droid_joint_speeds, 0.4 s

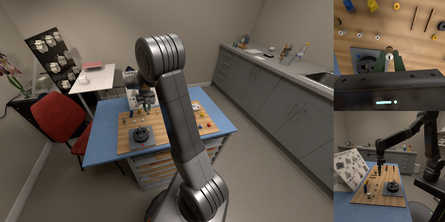R joints -66 41 76 0 63 7, 346 469 134, 0 -1 -100, 85 -52 1, 18. Torso joints 469. Base. Head 31 43. Camera -99 46 675, 62 38 -68, 52 -85 0

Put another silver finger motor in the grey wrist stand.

[-0.42, -0.33, 0.38, -0.01, -0.05, 0.14, 1.00, 0.000, 0.000, 0.000, 0.000, 0.00, 0.00]
